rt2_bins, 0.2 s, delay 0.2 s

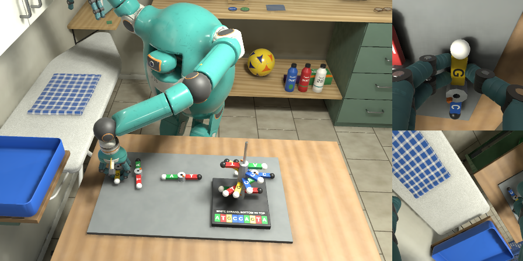R 313 -201 459, 0 0 -100, 0 100 0, 126, tips 0 -75 146, 12 74 147, -12 74 147. L 571 121 36, -13 -10 -99, 63 -78 0, 12, tips 0 16 145, 12 -13 147, -12 -13 146. Base. Camera 1139 822 949, -64 -43 -64, -56 83 0

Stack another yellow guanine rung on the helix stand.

0 128 128 128 128 128 128 0 128 128 128 128 128 128 128 128 128 123 143 148 128 127 138 255 128 129 128 128 127 128 128 127 128 128 128 128
